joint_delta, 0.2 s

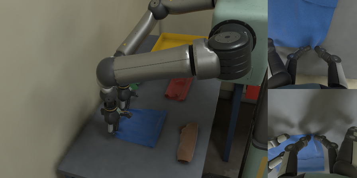R joints 79 6 -126 67 -52 3 -115, 548 -69 18, 1 -1 -100, 0 -100 1, 6, tips 0 -13 145, 23 99 132, 0 12 146, -23 103 129. L joints 80 12 -126 72 -49 2 66, 542 94 18, 0 -4 -100, -3 100 -4, 9, tips 0 15 145, 23 -102 129, 0 -11 147, -23 -102 129. Torso joints 872. Base. Camera 60 932 998, 32 -73 -61, -94 -35 -7

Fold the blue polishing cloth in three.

R498496500495499501500494t500505500i500504496m500496500r500500500 L497497500495501501499491t500495500i500499500m500506500r500500500 B500500500
